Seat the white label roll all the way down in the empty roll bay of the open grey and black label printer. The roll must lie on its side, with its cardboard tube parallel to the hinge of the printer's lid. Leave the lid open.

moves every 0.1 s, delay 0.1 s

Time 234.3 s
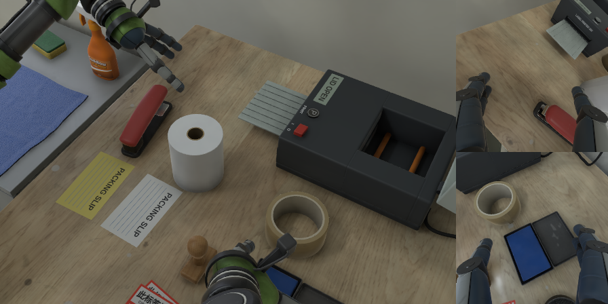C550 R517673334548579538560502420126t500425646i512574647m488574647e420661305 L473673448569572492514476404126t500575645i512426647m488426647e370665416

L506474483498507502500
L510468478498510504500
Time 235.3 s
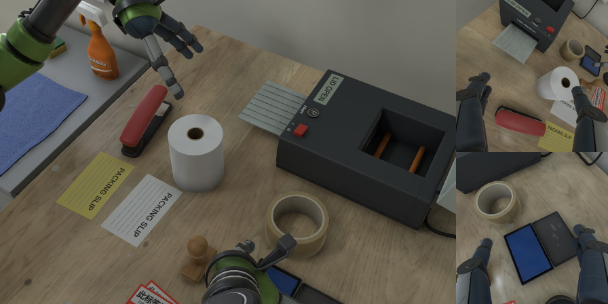C550 R517674334548579538560502420126t500425646i512574647m488574647e420661305 L481652420558578474487478403126t500575645i512426647m488426647e387663423

L488509453510509491500
L487515466510507490500
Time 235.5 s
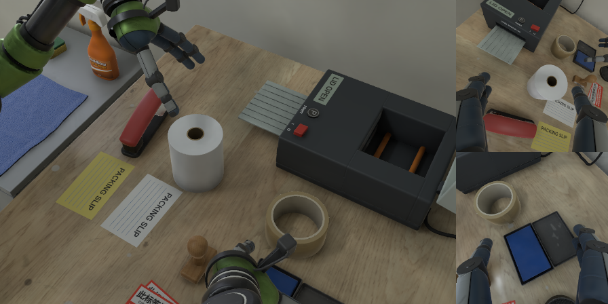C550 R517674334548579538560502420126t500425646i512574647m488574647e420661305 L480651410559577475481483403126t500575645i512426647m488426647e385663420

L489518479509505490500
L491518488507504491500
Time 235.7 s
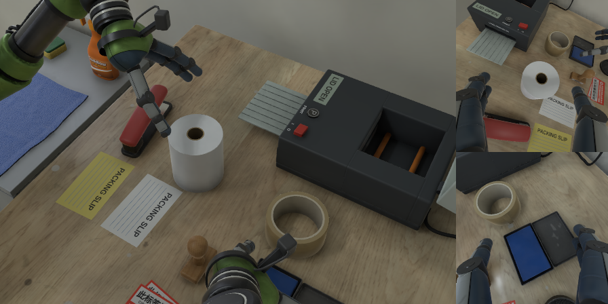C550 R517673334548579538560502420126t500425646i512574647m488574647e420661305 L478653404562575477476490403126t500575645i512426647m488426647e380664417

L494515492505503493500
L496512494503502495500
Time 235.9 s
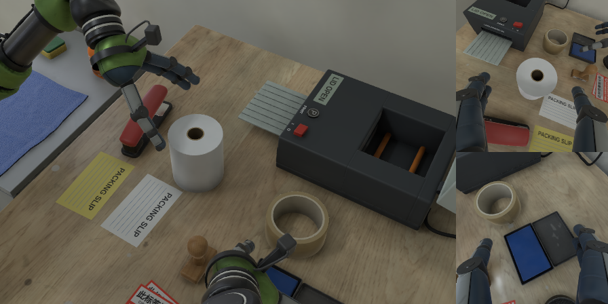C550 R517673334548579538560502420126t500425646i512574647m488574647e420661305 L477657401565573479473496404126t500575645i512426647m488426647e375665416

hold
L498504498
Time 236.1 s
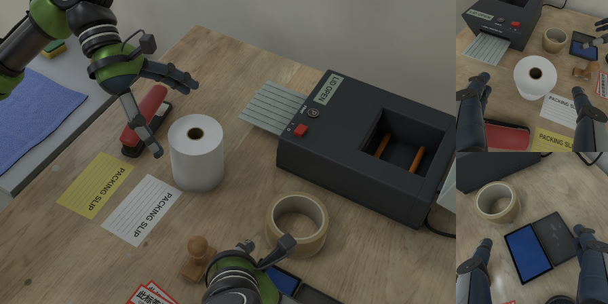C550 R517673334548579538560502420126t500425646i512574647m488574647e420661305 L476659400567571480472499404126t500575645i512426647m488426647e372665415

hold
hold
